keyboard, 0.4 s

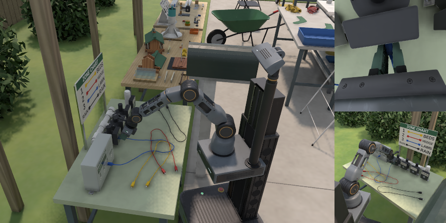R -245 1169 1456, -46 89 7, 15 1 99, 13. Base. Camera 2061, 1 56 83, 100 -2 0

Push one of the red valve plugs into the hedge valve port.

> d2 r3 z15
